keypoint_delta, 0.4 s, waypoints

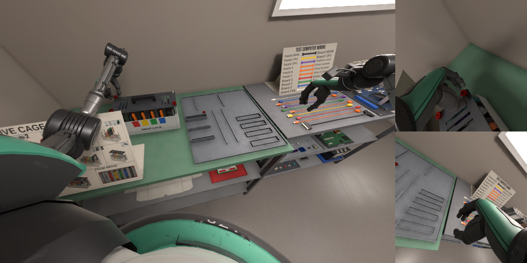R 433 336 418, 1 100 -1, 2 0 100, 28, tips 15 25 124, 24 68 125, 7 68 125, -10 40 66, -21 39 60. L -418 386 559, -2 100 0, 100 2 4, 24, tips 15 -27 124, 23 -67 125, 6 -66 125, -10 -40 66, -22 -39 59. Base. Head 17 49. Camera 572, -1 77 64, 100 1 0

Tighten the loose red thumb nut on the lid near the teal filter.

R501500500499500504499499495t500500500i500499500m500500500r500500500l500500500 L501501502493499499510500501t500496500i500505500m500505500r500500500l500500500 B500500500 E500499
